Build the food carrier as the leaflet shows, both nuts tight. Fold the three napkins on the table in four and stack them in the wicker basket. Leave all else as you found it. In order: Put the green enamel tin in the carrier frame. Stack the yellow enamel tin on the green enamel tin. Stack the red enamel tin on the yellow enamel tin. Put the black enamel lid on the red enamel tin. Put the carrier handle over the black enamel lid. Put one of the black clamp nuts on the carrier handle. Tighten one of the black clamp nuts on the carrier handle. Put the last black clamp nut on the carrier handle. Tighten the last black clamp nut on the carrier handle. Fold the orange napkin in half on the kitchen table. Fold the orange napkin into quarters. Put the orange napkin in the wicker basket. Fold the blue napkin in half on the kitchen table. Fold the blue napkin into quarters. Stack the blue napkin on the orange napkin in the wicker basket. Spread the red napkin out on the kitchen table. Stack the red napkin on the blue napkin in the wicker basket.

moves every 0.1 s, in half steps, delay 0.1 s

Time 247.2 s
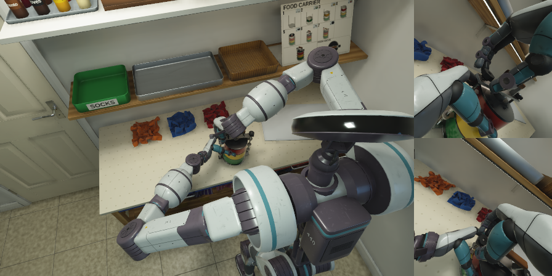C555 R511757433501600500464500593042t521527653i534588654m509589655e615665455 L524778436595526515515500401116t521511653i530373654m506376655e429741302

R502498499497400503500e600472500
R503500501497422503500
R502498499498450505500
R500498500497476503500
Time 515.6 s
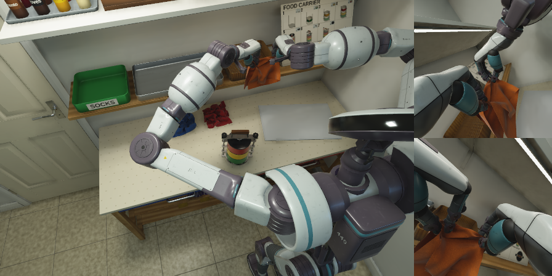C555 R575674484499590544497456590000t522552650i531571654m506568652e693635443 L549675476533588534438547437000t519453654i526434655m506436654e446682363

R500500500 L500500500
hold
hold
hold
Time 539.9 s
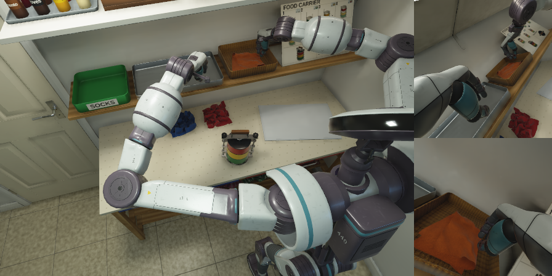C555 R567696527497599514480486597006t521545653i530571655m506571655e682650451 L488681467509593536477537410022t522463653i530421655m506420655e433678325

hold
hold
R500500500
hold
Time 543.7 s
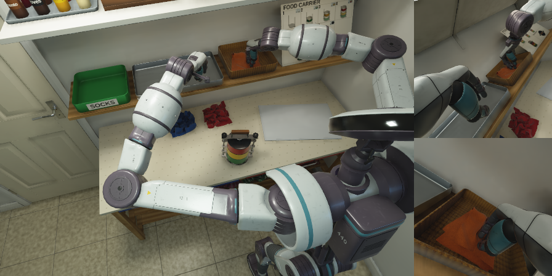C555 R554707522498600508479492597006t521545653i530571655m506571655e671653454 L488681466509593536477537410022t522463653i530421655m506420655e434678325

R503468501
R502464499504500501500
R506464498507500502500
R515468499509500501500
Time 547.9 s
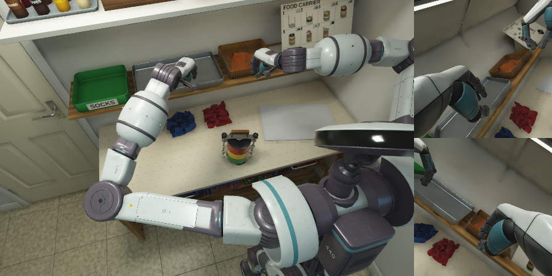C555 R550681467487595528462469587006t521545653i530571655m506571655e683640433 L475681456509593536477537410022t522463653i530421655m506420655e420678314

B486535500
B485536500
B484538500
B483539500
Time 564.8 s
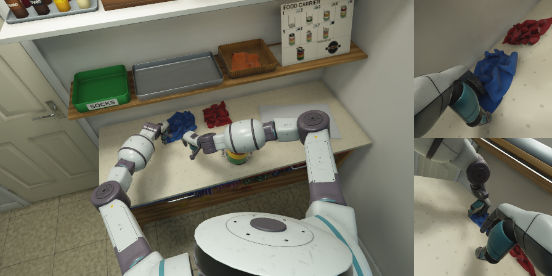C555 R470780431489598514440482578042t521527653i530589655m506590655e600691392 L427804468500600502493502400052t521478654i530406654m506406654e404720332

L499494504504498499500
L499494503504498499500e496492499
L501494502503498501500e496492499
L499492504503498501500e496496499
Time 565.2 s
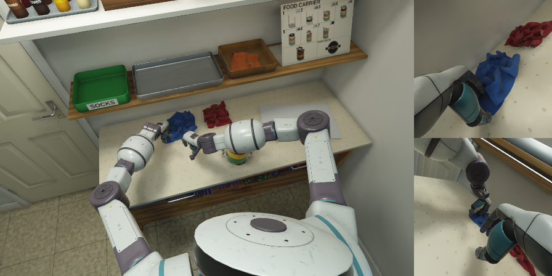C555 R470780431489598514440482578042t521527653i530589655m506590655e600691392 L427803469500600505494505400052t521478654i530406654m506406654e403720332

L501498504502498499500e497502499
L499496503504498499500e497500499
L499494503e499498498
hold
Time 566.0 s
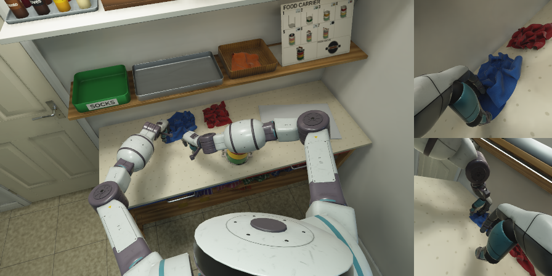C555 R470780431489598514440482578042t521527653i530589655m506590655e600691392 L427801469501600507496507400052t521478654i530406654m506406654e402719331

hold
hold
L503510508498498501500
L505520513496496501500
L504522511
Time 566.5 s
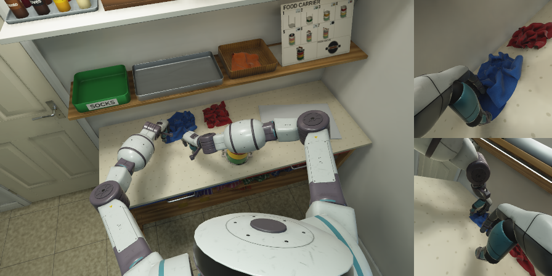C555 R470780431489598514440482578042t521527653i530589655m506590655e600691392 L427803470500600506497506400052t521478654i530406654m506406654e403720332

L502516506498498501500
R500500500 L498512501m500499500
L499508498
L499506498
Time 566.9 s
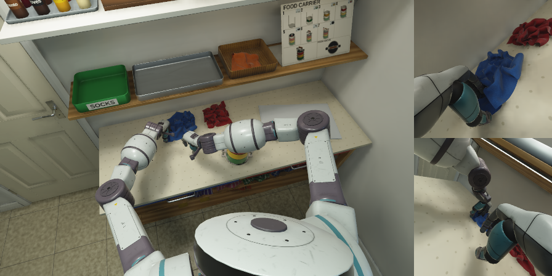C555 R470780431489598514440482578042t521527653i530589655m506590655e600691392 L428806471500600505498505400052t521478654i530406654m506406654e407721335

Lt500499500i500501500m500502500
Lt500498500m500501500
L499506503t500494499i500503500m500502500
Lt501487498i500507499m500503499
L499506503t501484497i500509499m500504499
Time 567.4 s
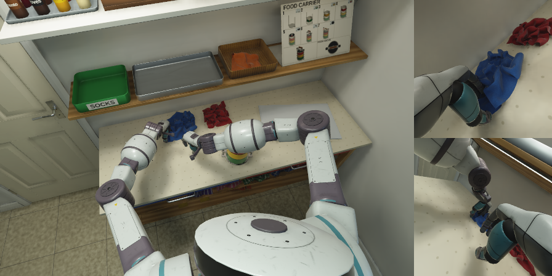C555 R470780431489598514440482578042t521527653i530589655m506590655e600691392 L428806471500600505498505400050t521478653i530407654m506407654e407721335

L499506504t502478496i500512498m500507499
Lt501481496i500512498m500508499
L501502504504500501500t501486497i500509498m500508499
Li500506499m500506499
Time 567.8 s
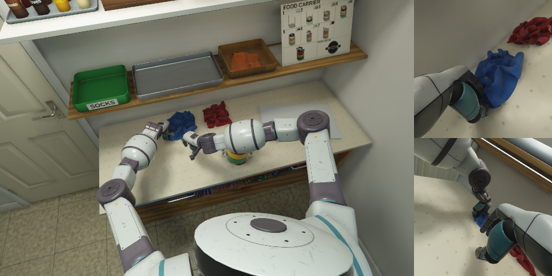C555 R470780431489598514440482578042t521527653i530589655m506590655e600691392 L428807472500600505498505400019t523456650i530419652m506413653e408721335

L501500502t500499500i500502500m500504500
Lt499503502i500500501
L501502502t499504502
L501502502502500499500t499505503i500498502m500501501
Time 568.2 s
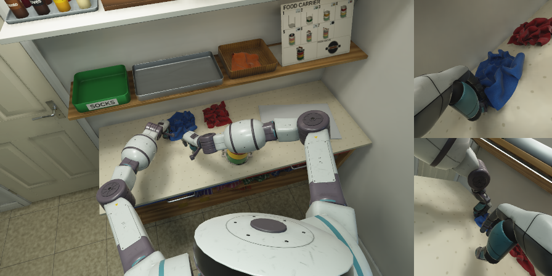C555 R470780431489598514440482578042t521527653i530589655m506590655e600691392 L428806472500600507498507400008t523451649i530425652m506419653e408722335

L501502502t499505502i500498501
Lt500505502i500498501
hold
Lt500506502
Li500499501
Lt500507502m500500501
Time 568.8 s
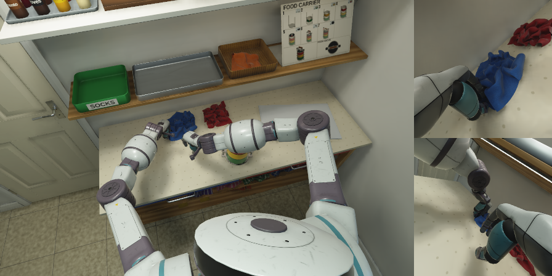C555 R470780431489598514440482578042t521527653i530589655m506590655e600691392 L428806473500600507498507400014t522455651i530422654m506420654e408722335

L500504500t499508502i500499501
L498506501502500499500i500501500m500501501
L498506501t499509502m500501500
Lt499509502
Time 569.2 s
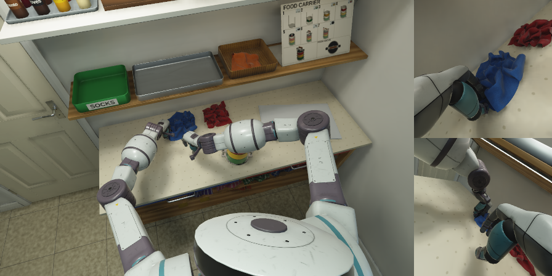C555 R470780431489598514440482578042t521527653i530589655m506590655e600691392 L428806473501600508498508400016t522457652i530421655m506421655e408722335

L500506500t499502502i500503500m500503500
Lt499500501i500504500m500505500
Lt500499501i500504500m500505500
Lt500497501i500505500m500506500
Li500505500m500505500
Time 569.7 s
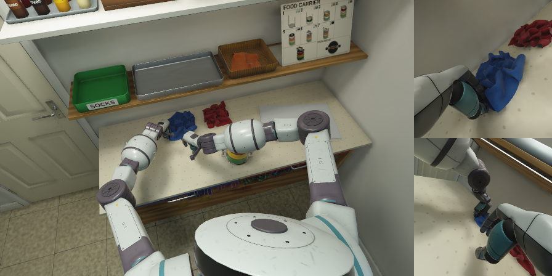C555 R470780431489598514440482578042t521527653i530589655m506590655e600691392 L428806473501600508498508400011t522456653i530425655m506425655e408722335

Lt500497500i500505500m500505500
Lt500495500i500505500m500506500
Lt500494500i500505500m500506500
Li500506500m500506500
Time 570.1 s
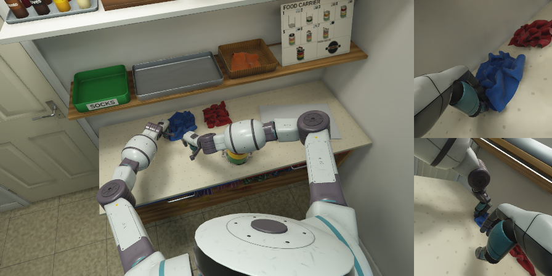C555 R470780431489598514440482578042t521527653i530589655m506590655e600691392 L428806473501600508498508400002t522454654i530431655m506432655e408722335

Lt500492499i500506500m500506500
Lt499491498i500507499m500505499
Lt500488497i500506498m500503498
Lt501477493i499513495m501507497
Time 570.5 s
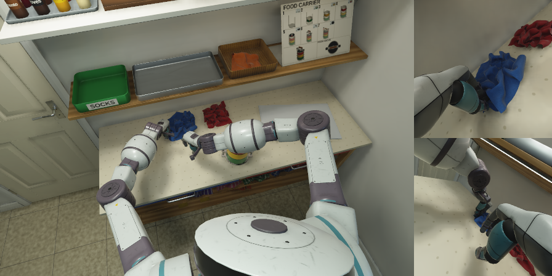C555 R470780431489598514440482578042t521527653i530589655m506590655e600691392 L428805473501600508498508400000t522454655i530434656m506437656e408722335

Lt503468488i499518492m501509495
Lt503466487i498520492m501511495
Li498520491
Lt503468487
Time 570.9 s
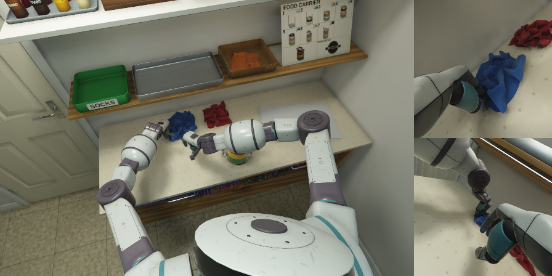C555 R470780431489598514440482578042t521527653i530589655m506590655e600691392 L428806473501600508498508400000t521451655i529434656m506438655e408722335

Li501521491
hold
Lt503468487
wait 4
L500502500
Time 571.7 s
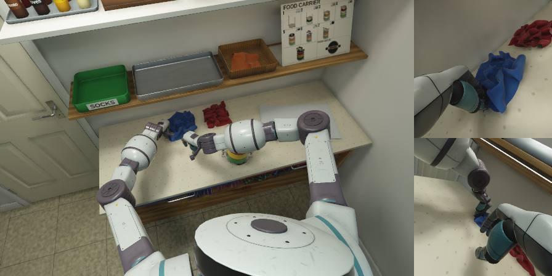C555 R470780431489598514440482578042t521527653i530589655m506590655e600691392 L428806473501600508498508400000t521451655i530434656m505438655e408722335

L500494500
L499486496
L497478492
L495476487
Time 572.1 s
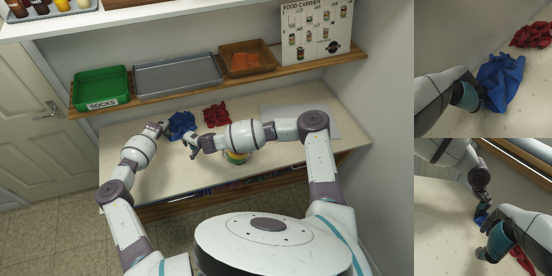C555 R470780432489598514440482578042t521527653i530589655m506590655e600691392 L428804473500600508498508400000t521451655i530434656m505438655e407721334

L494478483
L494484483
L495488485e477488489
L498494490
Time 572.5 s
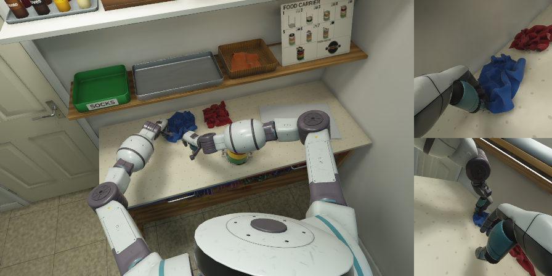C555 R470780431489598514440482578042t521527653i530589655m506590655e600690392 L426799469500600509498509400000t521451655i530434656m505438655e402719331

hold
hold
hold
hold
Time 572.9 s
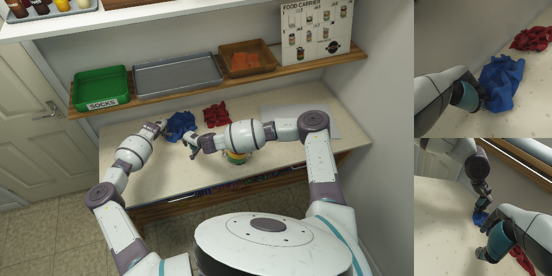C555 R470780431489598514440482578042t521527653i530589655m506590655e600691392 L426798469501600508498508400000t521451655i530434656m505438655e400718330

hold
L500502500
L500504500
hold
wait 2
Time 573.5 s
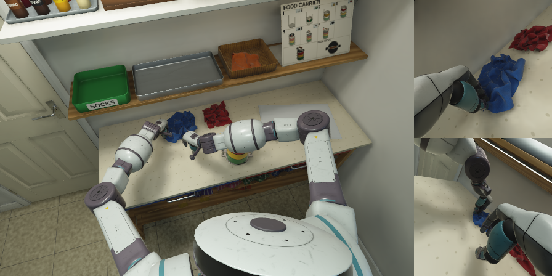C555 R470780431489598514440482578042t521527653i530589655m506590655e600691392 L426799469501600508498508400000t521451655i530434656m505438655e400718330

L491498488501502502500
L482494474
L470492458502504499500
L464490447
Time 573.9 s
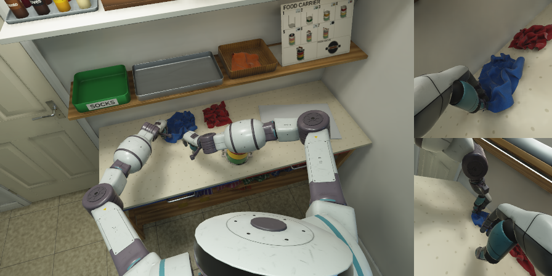C555 R470780432489598514440482578042t521527653i530589655m506590655e600691392 L425798466499600509497509400000t521451655i530434656m505438655e397718328

L458492443501504497500
L458494443501504497500
L458498443500506500500e451488447
L461498444500506500500e456484448
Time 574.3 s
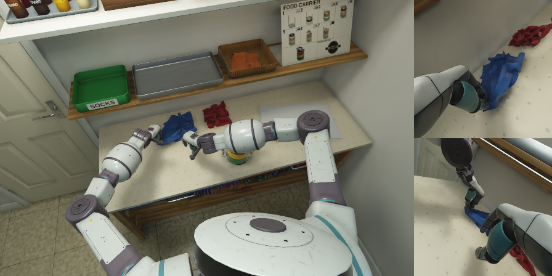C555 R470780431489598514440482578042t521527653i530589655m506590655e600691392 L417796455501599511495511401000t521451655i530434656m505438655e386717316

L459498445e458486447
L458502443501504497500
L458506443501506497500
L457502445502506499500
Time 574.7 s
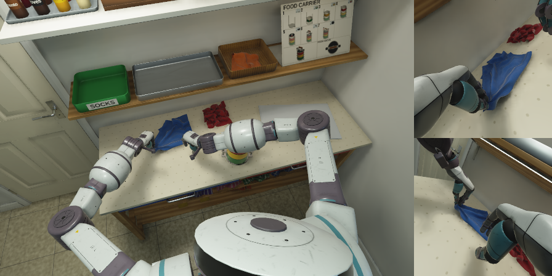C555 R470780431489598514440482578042t521527653i530589655m506590655e600691392 L409796444500599511492511401000t521451655i530434656m505438655e377715304

L457504445500506500500
L458510443499506498500
L459510445501506497500
L460510447
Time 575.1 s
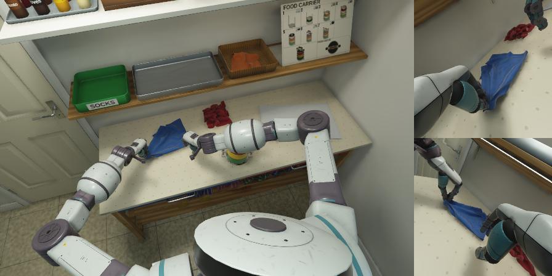C555 R470780431489598514440482578042t521527653i530589655m506590655e600691392 L399797431501599513487513402000t521451655i530434656m505438655e370713292

L467510455500504500500e481486460
L476506468e487486475
L486502486
L496504495499500498500
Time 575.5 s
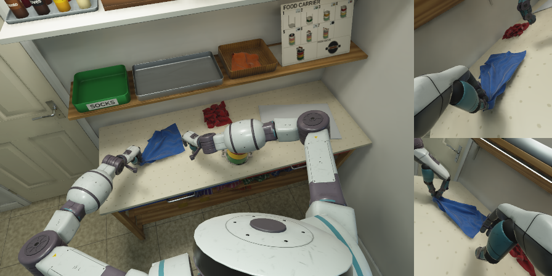C555 R470779431489598514440482578042t521527653i530589655m506590655e600691392 L392798421502599514484514402000t521451655i530434656m505438655e366711283

hold
hold
hold
hold
hold
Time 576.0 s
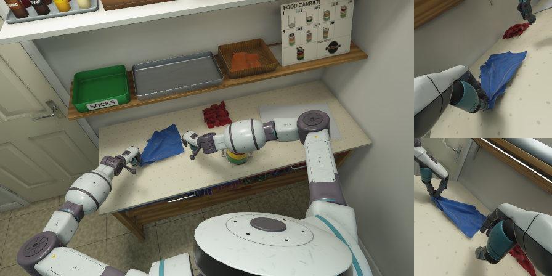C555 R470780431489598514440482578042t521527653i530589655m506590655e600691392 L392799421502599514484514402000t521451655i530434656m505438655e366711283

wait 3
R489502510499498498500t500498500i500502500m500502500 L500498500
R476506521497496497500t500495500i500505500m500505500
R462512535496494495500e448486510 L500500500
R454520544494492496500e436486510
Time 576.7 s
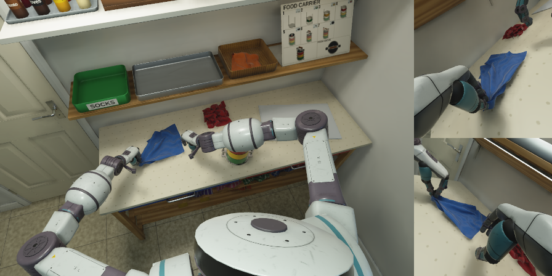C555 R467780433490599513438484577046t521525653i530591655m506592655e597690392 L392798421502599514484514402000t521451655i530434656m505438655e366710283

R451524547494490496500e431490508
R455530546494490494500e428498507
R458538543494490494500e425504504
R460544542494490496500e426510501
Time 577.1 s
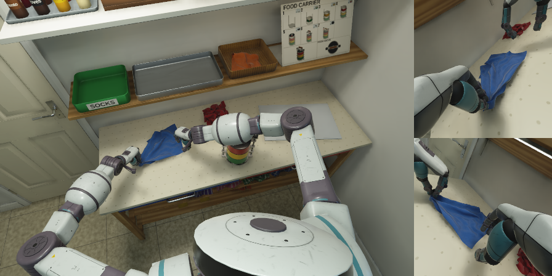C555 R459785441493599508434489574052t521522653i530594655m506595655e582688394 L392799421502599514484514402000t521451655i530434656m505438655e366710283

R463546539497494497500
R469552532497496497500
R480548522
R488534515
